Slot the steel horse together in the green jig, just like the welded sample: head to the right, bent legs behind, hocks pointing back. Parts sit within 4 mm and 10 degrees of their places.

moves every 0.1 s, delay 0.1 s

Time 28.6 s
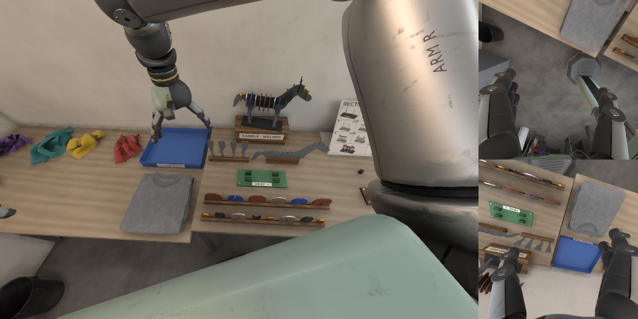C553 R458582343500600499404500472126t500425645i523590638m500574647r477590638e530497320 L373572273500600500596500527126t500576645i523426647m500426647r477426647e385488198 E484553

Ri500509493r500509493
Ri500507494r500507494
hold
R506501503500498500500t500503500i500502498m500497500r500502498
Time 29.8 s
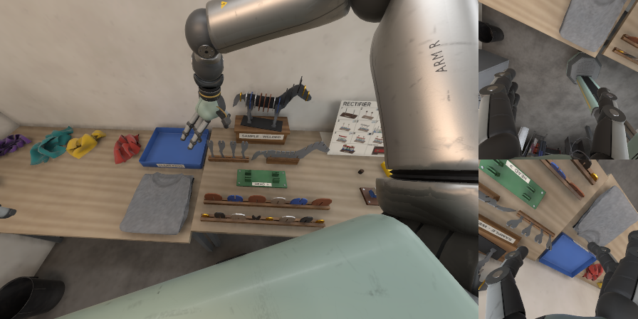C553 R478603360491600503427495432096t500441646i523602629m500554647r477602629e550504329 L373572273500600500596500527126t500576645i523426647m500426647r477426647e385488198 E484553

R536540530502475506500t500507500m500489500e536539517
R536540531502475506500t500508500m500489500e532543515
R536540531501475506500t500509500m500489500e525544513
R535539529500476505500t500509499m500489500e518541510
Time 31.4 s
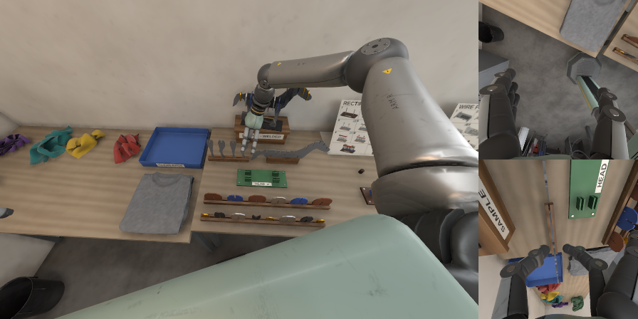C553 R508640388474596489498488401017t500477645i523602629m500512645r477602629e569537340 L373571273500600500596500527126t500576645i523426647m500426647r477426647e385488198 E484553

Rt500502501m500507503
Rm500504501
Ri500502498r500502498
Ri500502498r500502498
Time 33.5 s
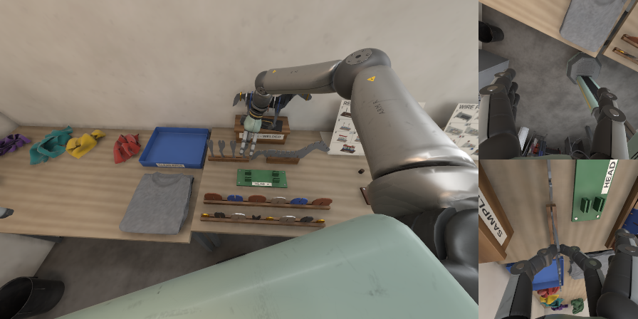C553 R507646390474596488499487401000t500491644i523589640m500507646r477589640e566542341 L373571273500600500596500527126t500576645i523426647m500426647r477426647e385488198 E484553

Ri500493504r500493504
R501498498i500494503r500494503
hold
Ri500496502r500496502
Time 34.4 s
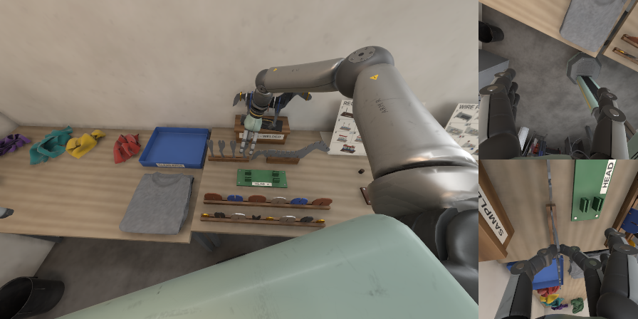C553 R507644390474596488499487401000t500491644i523579645m500507646r477579645e567540341 L373571273500600500596500527126t500576645i523426647m500426647r477426647e385488198 E484553

R503479479
R505478463
R507482448499500501500
R508488442
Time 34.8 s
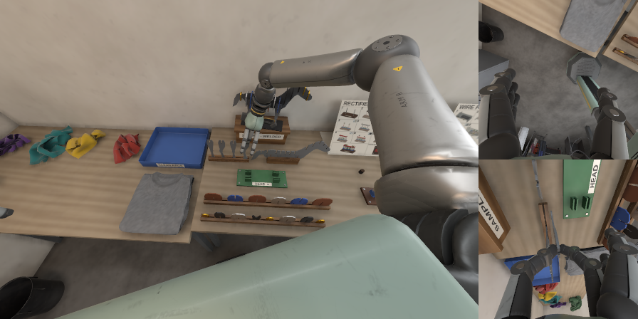C553 R508636379474596488499488401000t500491644i523579645m500507646r477579645e580534337 L373571273500600500596500527126t500576645i523426647m500426647r477426647e385488197 E484553

R508494444e532494488
R506499456
R503505473
R501508488
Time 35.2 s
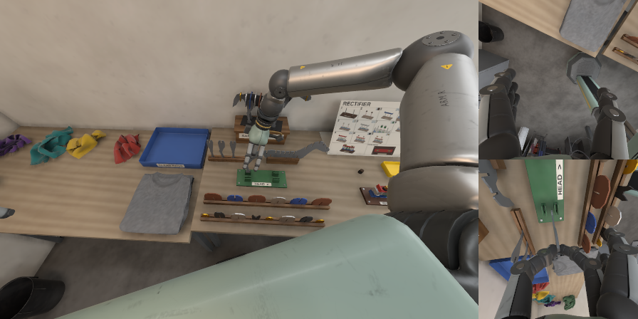C553 R511634359474596488499487401000t500491644i523579645m500507646r477579645e589533334 L373571273500600500596500527126t500576645i523426647m500426647r477426647e384488198 E484553

R500506495
R501503497
hold
hold
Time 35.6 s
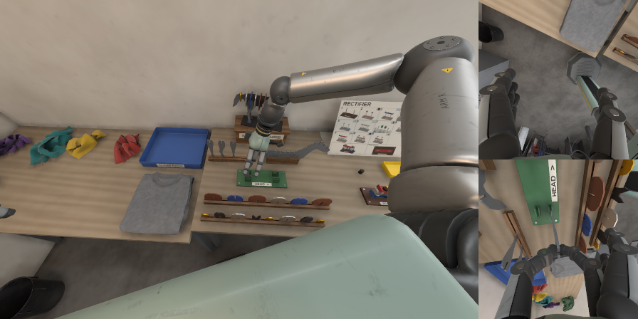C553 R511637356474596487499487401000t500491644i523579645m500507646r477579645e591535333 L373571273500600500596500527126t500576645i523426647m500426647r477426647e385488198 E484553

hold
hold
hold
hold
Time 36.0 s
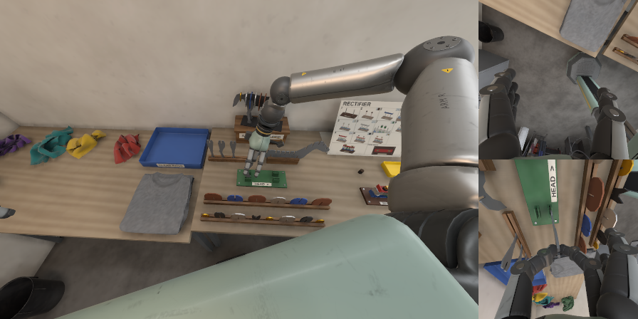C553 R511637356474596487499487401000t500491644i523579645m500507646r477579645e591535333 L373571273500600500596500527126t500576645i523426647m500426647r477426647e385488198 E484553

R500500499
R500500499
hold
hold
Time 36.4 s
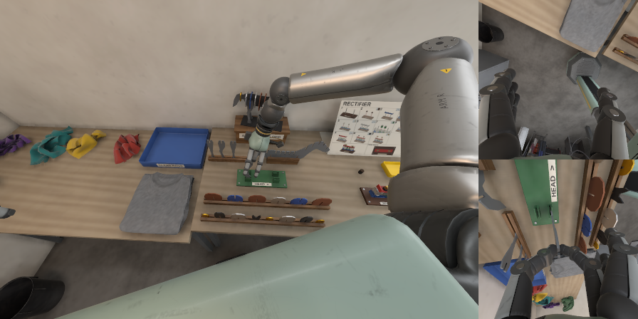C553 R511637356474596487499486401000t500491644i523579645m500507646r477579645e590535334 L373571273500600500596500527126t500576645i523426647m500426647r477426647e385488198 E484553

R501500499
R501501500
R502501500
R502501500
R501502499501501501500
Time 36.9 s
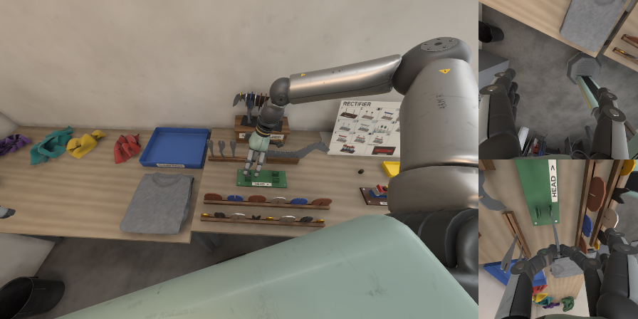C553 R511638356474596487499486401000t500491644i523579645m500507646r477579645e590535334 L373571273500600500596500527126t500576645i523426647m500426647r477426647e385488198 E484553

R501502499
R501502499
R501503500
R500505499
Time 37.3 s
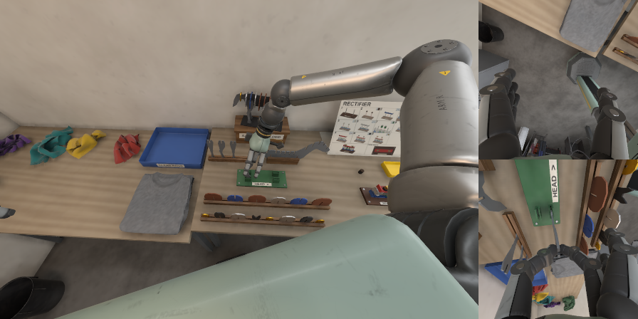C553 R511639356473596488498487401000t500491644i523579645m500507646r477579645e591536333 L373571273500600500596500527126t500576645i523426647m500426647r477426647e385488198 E484553

R500505499
R501505499
R501505499
R501505499
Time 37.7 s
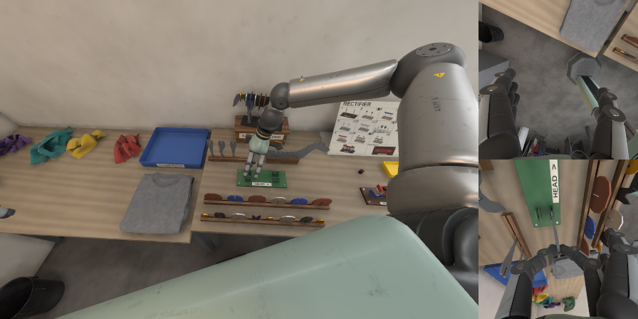C553 R511642356473596488498487401000t500491644i523579645m500507646r477579645e590538334 L373571273500600500596500527126t500576645i523426647m500426647r477426647e385488198 E484553

R501504499
R501504499
R501505499
R501505499
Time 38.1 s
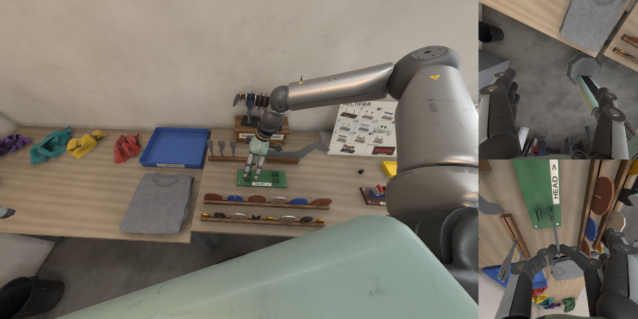C553 R511644356473596488498487401000t500491644i523579645m500507646r477579645e590539334 L373571273500600500596500527126t500576645i523426647m500426647r477426647e385488198 E484553

R501505499
R501504499
hold
hold
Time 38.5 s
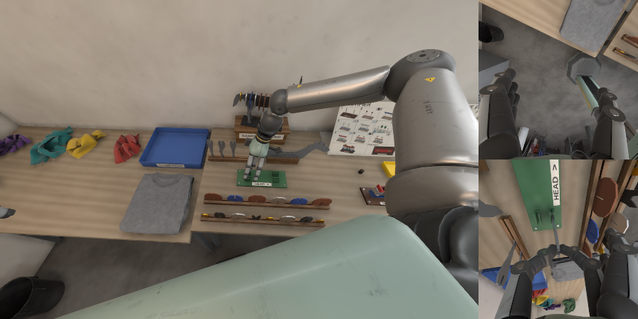C553 R511647356473596488498487401000t500491644i523579645m500507646r477579645e590540335 L373571273500600500596500527126t500576645i523426647m500426647r477426647e385488198 E484553

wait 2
R501500499t500512495i500499500m500481491r500499500
R501502499t500505498m500492497
Rt500499500i500501500m500501500r500501500
Ri500501500r500501500
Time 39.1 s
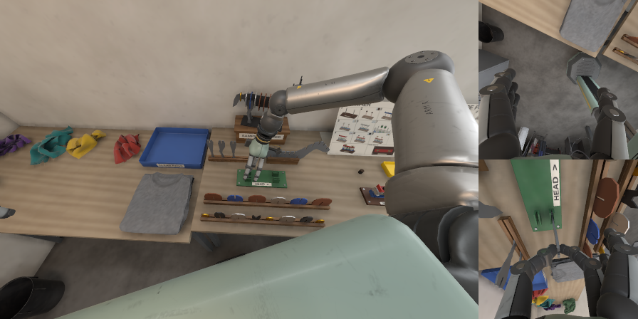C553 R511647356473596488498487401001t500490645i523579645m500509647r477579645e590541335 L373571273500600500596500527126t500576645i523426647m500426647r477426647e385488198 E484553

Rt500499500
Rm500500499
R501499499t500498500m500502500
R501497499t500494500i500505497m500506500r500505497
R501495499t500491500i500513492m500508500r500513492
R500492500t500494500i500517490m500506500r500517490
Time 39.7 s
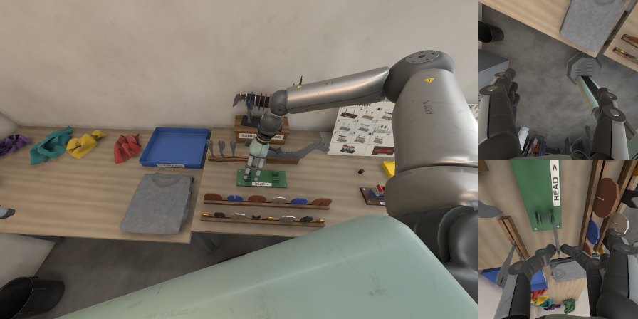C553 R511647356473596488498487401008t500486645i523582643m500512646r477582643e590540335 L373571273500600500596500527126t500576645i523426647m500426647r477426647e385488198 E484553

R499483502i500515490r500515490
R496474507i500511492r500511492e495485500
R488475523e480486506
R479482539e464492512
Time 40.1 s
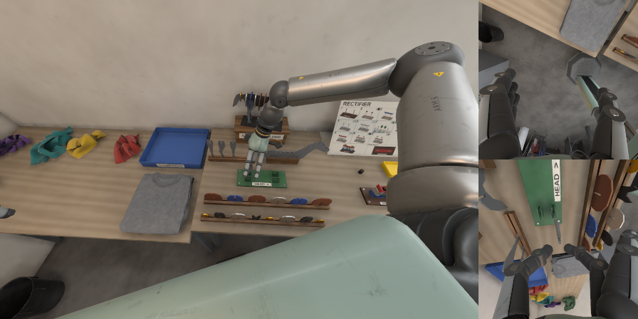C553 R509638361473596488498487401018t500482645i523599632m500517646r477599632e587536335 L373572273500600501596500527126t500576645i523426647m500426647r477426647e384488198 E484553

R473493548500499500500i500503497r500503497e452499515
R472501550
R475506547i500502498r500502498
R479508540i500504497r500504497
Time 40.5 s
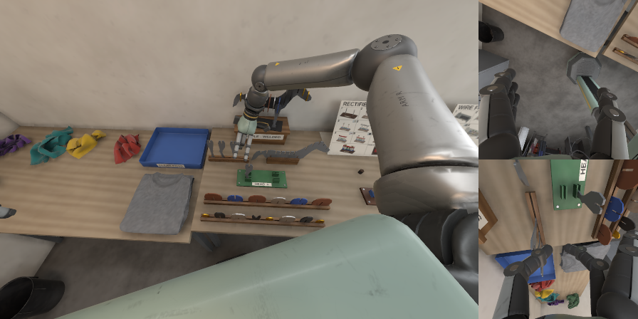C553 R498637380473595487499487401018t500482645i523600632m500517646r477600632e572536339 L373572273500600500596500527126t500576645i523426647m500426647r477426647e385488198 E484553

R486511527501500499500
R493512516i500502498r500502498
R498508507501500500500
hold
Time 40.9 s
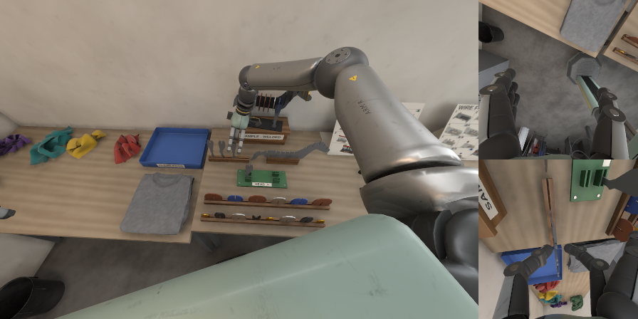C553 R493642391474596487499487401018t500482645i523603629m500517646r477603629e555542342 L373572273500600501596500527126t500576645i523426647m500426647r477426647e385488197 E484553

hold
hold
hold
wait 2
R502499498
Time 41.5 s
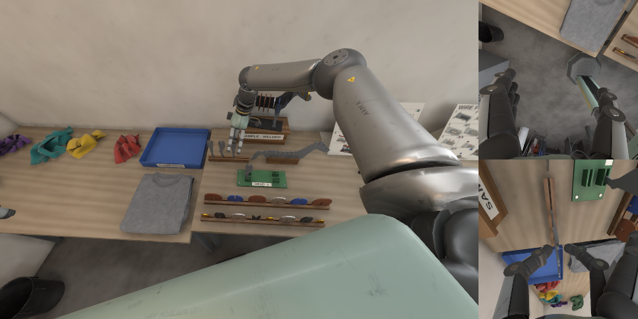C553 R492643391474596488499487401018t500482645i523603629m500517646r477603629e554542342 L373572273500600500596500527126t500576645i523426647m500426647r477426647e385488198 E484553

hold
hold
hold
R501504499t500504500m500497500
R500509498t500505500m500495500
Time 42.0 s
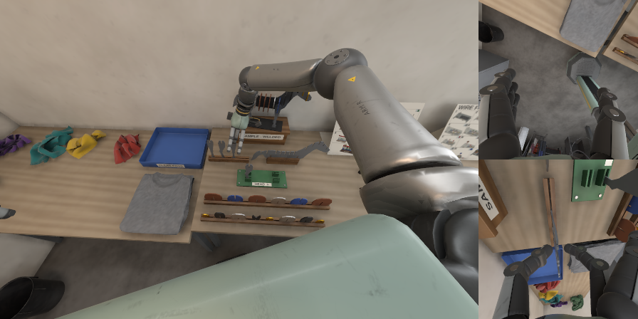C553 R493642391474596488499487401018t500482645i523603629m500517646r477603629e555542342 L373572273500600500596500527126t500576645i523426647m500426647r477426647e385488198 E484553

R500511498t500505500
R500508499500501500500t500505500m500495500
R501504499t500505500m500495500
Rt500505500m500495500
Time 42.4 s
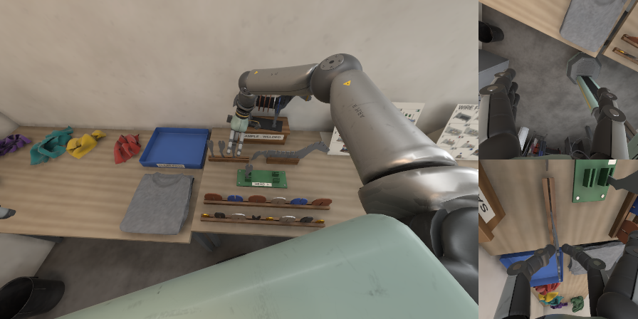C553 R492647390474596488498487401006t500487645i523603629m500512647r477603629e553545342 L373572273500600500596500527126t500576645i523426647m500426647r477426647e385488198 E484553

Rt500505500m500495500
Rt500503500m500498500
Rt500505497i500498502m500492496r500498502
Rt500510495i500494505m500483491r500494505
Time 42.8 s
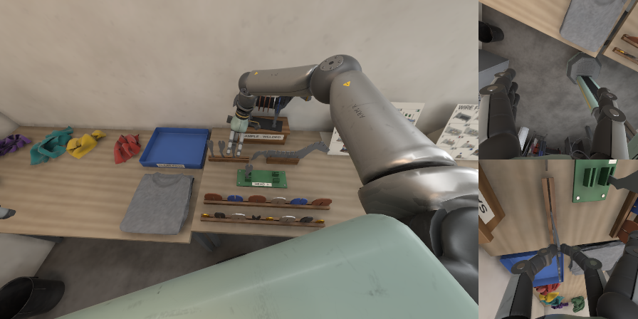C553 R492647390474596488498487401000t500491645i523602629m500509647r477602629e554545342 L373572273500600500596500527126t500576645i523426647m500426647r477426647e385488198 E484553

Rt500514492m500478487
Ri500494505m500479489r500494505
Ri500494505m500479489r500494505
R502496499i500494505r500494505
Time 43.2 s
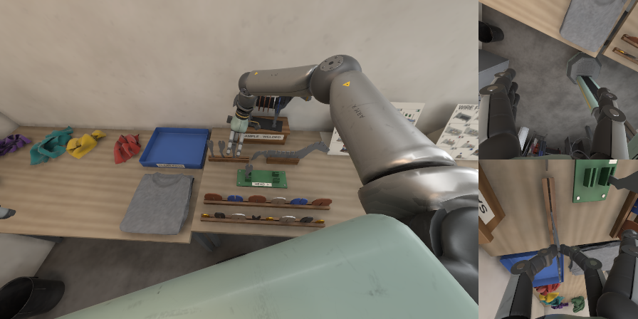C553 R492647390474596488498487401000t500492644i523596635m500507646r477596635e554545342 L373572273500600500596500527126t500576645i523426647m500426647r477426647e385488197 E484553

R502493499t500513494i500493505r500493505
R501490499
R503486497
R515482489i500498501r500498501
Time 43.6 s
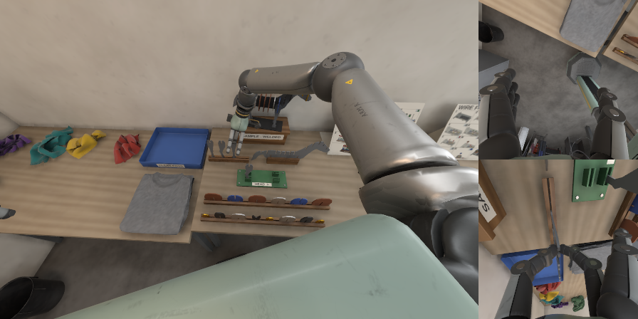C553 R493643390474596488498487401000t500492644i523589640m500507646r477589640e555543342 L373572273500600500596500527126t500576645i523426647m500426647r477426647e385488197 E484553

R530482480
R544484471i500497501r500497501
R553488465i500496502r500496502e561484486
R557491462i500496502r500496502
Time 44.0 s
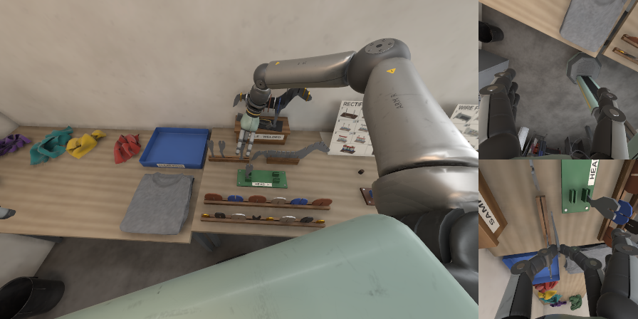C553 R509637379474596489498488401000t500492644i523585642m500507646r477585642e578535338 L373572273500600500596500527126t500576645i523426647m500426647r477426647e385488197 E484553

R555493462i500495503r500495503
R555495462e559505473
R554497463
R551500465
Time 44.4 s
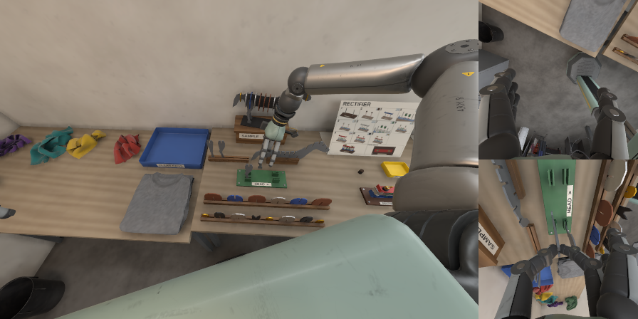C553 R530635366474596489498488401000t500492644i523581644m500507646r477581644e598535330 L373572273500600500596500527126t500576645i523426647m500426647r477426647e384488198 E484553

R545502469e541512469
R531505478e526514479
R517508488
R506506496
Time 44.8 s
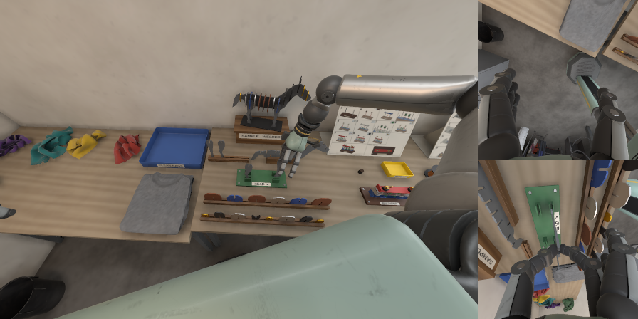C553 R545637355473596489498488401000t500492644i523580645m500507646r477580645e616540317 L372572274499600501596500527126t500576645i523426647m500426647r477426647e384489198 E484553

R502504498
R501501498
hold
hold
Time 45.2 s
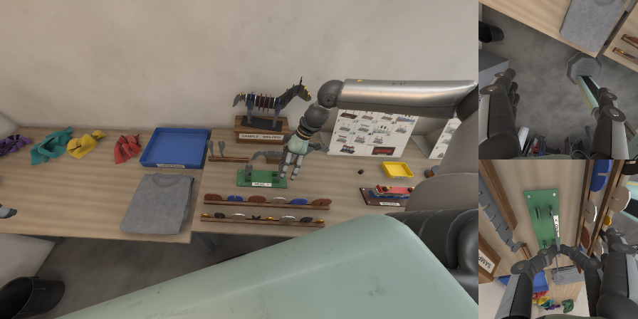C553 R547639354474596488498487401000t500492644i523580645m500507646r477580645e617541315 L373572274500600500596500527126t500576645i523426647m500426647r477426647e384488198 E484553

hold
hold
R500499500
R500500500
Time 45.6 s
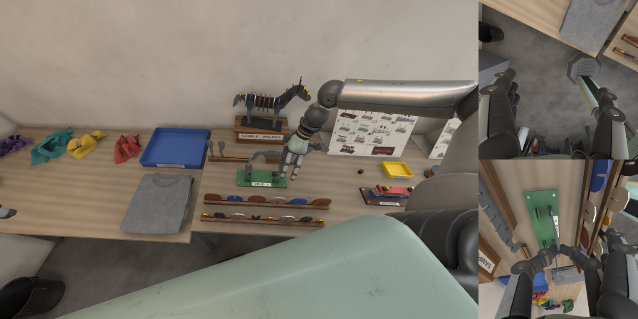C553 R547639354474596488498487401000t500492644i523580645m500507646r477580645e617541316 L372572274500600500596500527126t500576645i523426647m500426647r477426647e384488198 E484553

R500500500
R500500500
R500500500
R500500500500501500500
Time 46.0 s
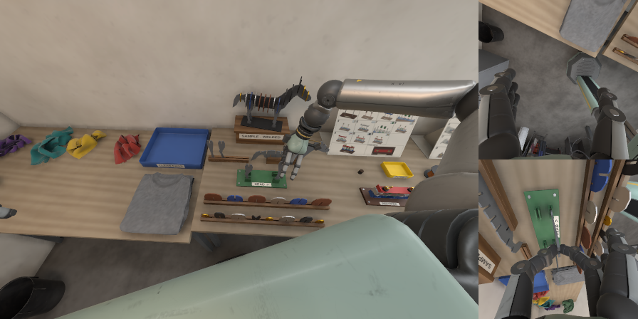C553 R547639354474596488498487401000t500492644i523580645m500507646r477580645e617541316 L373572273500600500596500527126t500576645i523426647m500426647r477426647e384488198 E484553

R500502500
R500504499
R500505498
R500505499
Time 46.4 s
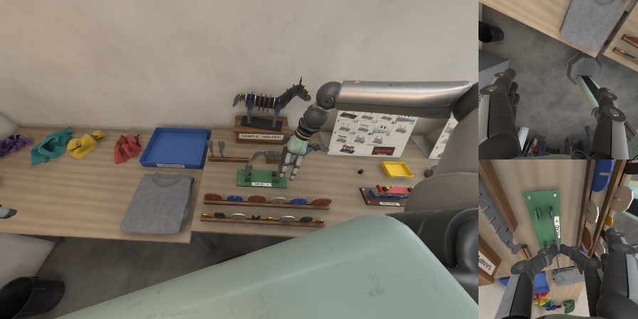C553 R547641355474596488497487401000t500492644i523580645m500507646r477580645e616542316 L373572274500600500596500527126t500576645i523426647m500426647r477426647e384488198 E484553

R500504499
R501504499
R501505499
R500505499
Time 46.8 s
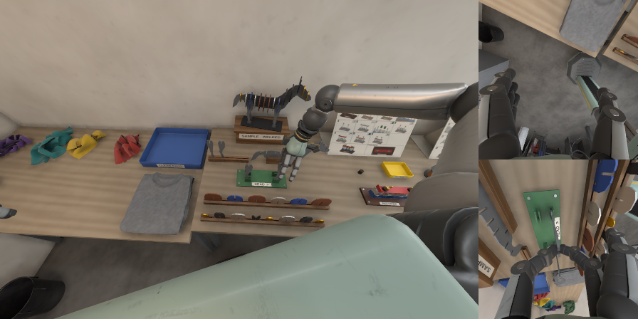C553 R547643355474596488497487401000t500492644i523580645m500507646r477580645e616543317 L373572273500600500596500527126t500576645i523426647m500426647r477426647e384488198 E484553

R500505499
R500505499
R501505499
R501504499
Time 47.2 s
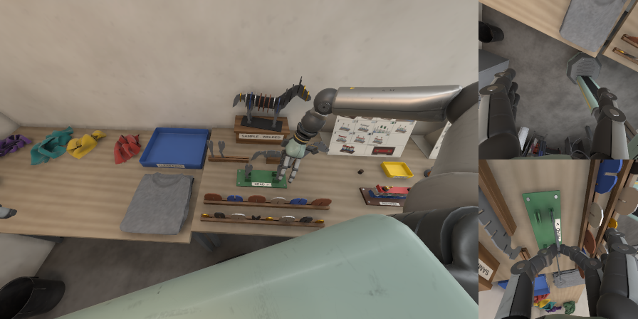C553 R547646355474596488497487401000t500492644i523580645m500507646r477580645e616544317 L373572274500600500596500527126t500576645i523426647m500426647r477426647e384488198 E484553

R500502499
hold
hold
hold
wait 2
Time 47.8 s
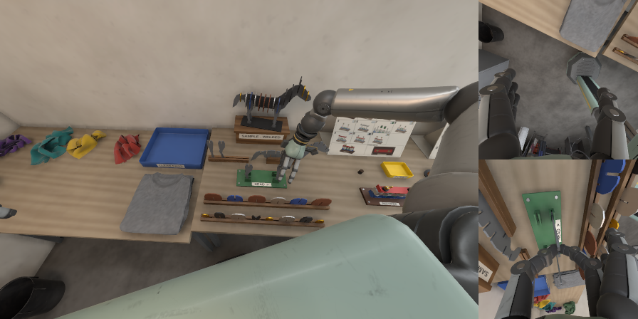C553 R547647355474596488497487401000t500492644i523580645m500507646r477580645e615544318 L373572273500600500596500527126t500576645i523426647m500426647r477426647e384488198 E484553

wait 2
R500500499t500508497m500488495
R500501499t500501500m500499500
Rt500499500m500501500
hold
Rt500499499m500500499
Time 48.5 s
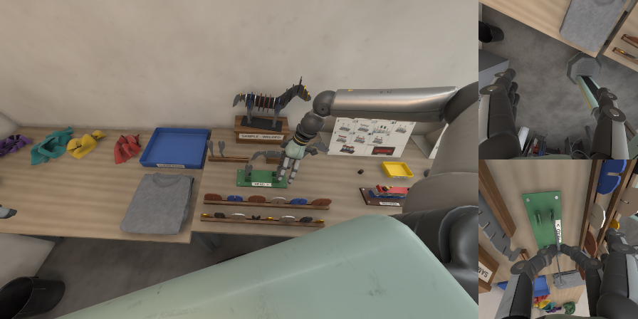C553 R547647355474596488497487401002t500490645i523580645m500510647r477580645e615545318 L373572273500600500596500527126t500576645i523426647m500426647r477426647e384488198 E484553

Rm500500499
R501498499t500496499m500504499
R501497499t500491500i500511494m500508500r500511494
R500495499i500516490r500516490
R499493499t500495501i500514490m500504501r500514490
R494487502
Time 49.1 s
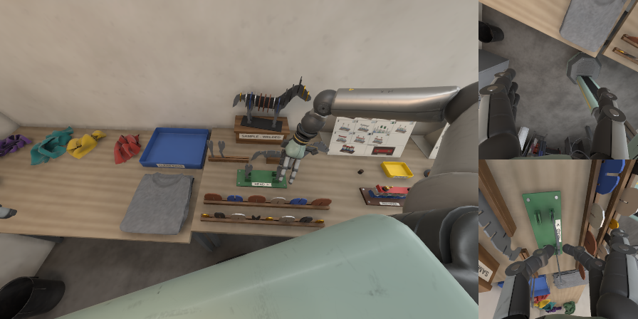C553 R547646355474596488497487401015t500484644i523590640m500516646r477590640e616544317 L373572274500600500596500527126t500576645i523426647m500426647r477426647e384488198 E484553

R486481506i500505496r500505496
R471482515
R457486522i500505496r500505496e462489529
R448490526
